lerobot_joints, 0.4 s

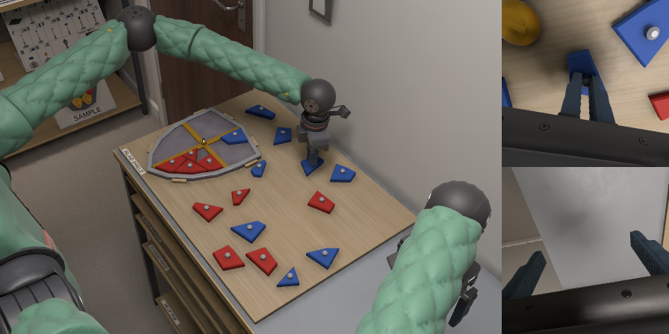R joints -7 114 14 108 114 -87 22, 622 -581 272, 0 0 -100, 0 100 0, 110. L joints 98 19 -103 84 -82 81 38, 851 -43 41, 0 0 -100, -43 -90 0, 11. Torso joints 516. Base. Camera 82 -834 1084, 42 58 -70, 81 -59 -1
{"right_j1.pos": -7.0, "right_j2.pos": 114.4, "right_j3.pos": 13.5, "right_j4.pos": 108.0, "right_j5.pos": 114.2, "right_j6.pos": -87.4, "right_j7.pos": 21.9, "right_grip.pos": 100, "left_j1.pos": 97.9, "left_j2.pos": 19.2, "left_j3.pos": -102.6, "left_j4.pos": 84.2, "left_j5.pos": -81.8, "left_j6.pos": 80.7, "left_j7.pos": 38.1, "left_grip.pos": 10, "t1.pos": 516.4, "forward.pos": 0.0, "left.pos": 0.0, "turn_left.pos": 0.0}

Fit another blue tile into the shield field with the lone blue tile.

{"right_j1.pos": -7.0, "right_j2.pos": 114.4, "right_j3.pos": 13.6, "right_j4.pos": 108.0, "right_j5.pos": 114.2, "right_j6.pos": -87.4, "right_j7.pos": 21.9, "right_grip.pos": 100, "left_j1.pos": 97.9, "left_j2.pos": 19.2, "left_j3.pos": -102.6, "left_j4.pos": 84.1, "left_j5.pos": -81.8, "left_j6.pos": 80.7, "left_j7.pos": 38.0, "left_grip.pos": 0, "t1.pos": 516.4, "forward.pos": 0.0, "left.pos": 0.0, "turn_left.pos": 0.0}
